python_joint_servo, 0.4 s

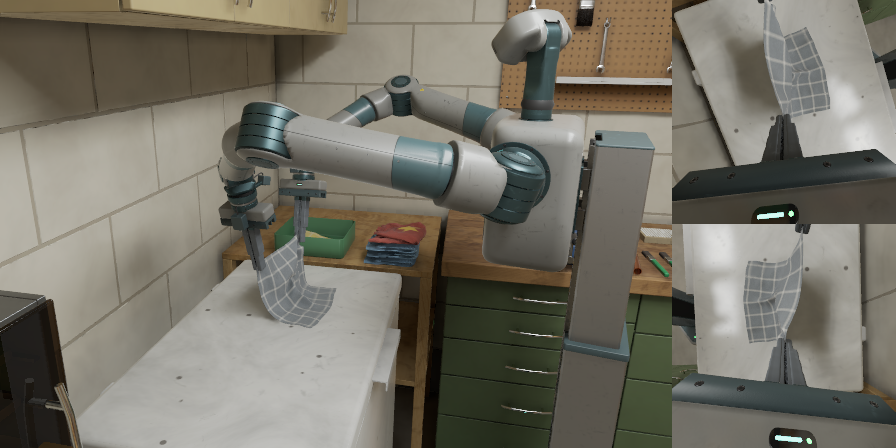R joints 107 23 -125 86 -56 54 -44, 662 -84 146, -5 27 -96, 100 1 -5, 2. L joints 107 28 -123 87 -61 60 -45, 663 136 146, -6 -22 -97, -100 1 6, 2. Torso joints 764. Base. Camera -35 1243 665, 38 -87 -30, -91 -40 1
right.servo_j([1.874, 0.408, -2.176, 1.503, -0.977, 0.951, -0.770])
right.gripper.move(0.002)
left.servo_j([1.859, 0.491, -2.140, 1.515, -1.058, 1.039, -0.784])
left.gripper.move(0.002)
torso.move(0.764)
base.move(0.000, 0.000, 0.000)

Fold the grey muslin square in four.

right.servo_j([1.782, 0.364, -2.157, 1.347, -0.973, 0.970, -0.856])
right.gripper.move(0.000)
left.servo_j([1.772, 0.443, -2.123, 1.363, -1.057, 1.045, -0.868])
left.gripper.move(0.000)
